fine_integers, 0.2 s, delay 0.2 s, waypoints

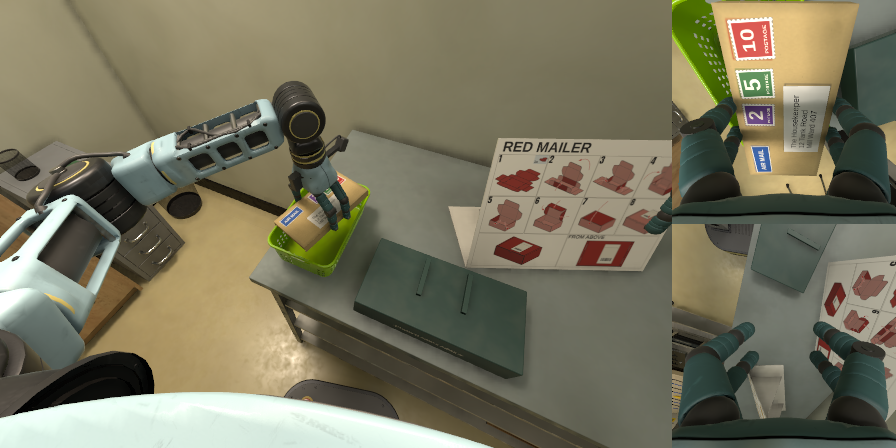R 344 -365 1129, 0 0 -100, 99 15 0, 60, tips 19 -38 131, 19 38 131, -19 38 131, -19 -38 131. L 479 109 950, 4 -10 -99, -56 -83 6, 95, tips 19 56 132, 19 -56 132, -19 -56 132, -19 56 132. Base. Head 10 54. Camera 125 12 1395, 57 11 -81, 18 -98 0
34421,-36466,112883,20422,23858,-35,6006,1864,-3786,13066,1857,3840,13094,-1857,3820,13078,-1857,-3788,13100,47935,10928,94990,29213,-8907,991,9534,1897,5599,13223,1857,-5556,13238,-1857,-5574,13245,-1857,5580,13222,0,0,0,1805,9490

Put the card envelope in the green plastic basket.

34432,-36425,112892,20427,23864,-27,6127,1864,-3806,13067,1857,3833,13101,-1857,3786,13077,-1857,-3822,13101,50470,11695,93179,31017,-4425,172,8061,1897,4956,13353,1857,-4426,13468,-1857,-4550,13434,-1857,4267,13401,-31,-39,9,1901,9490
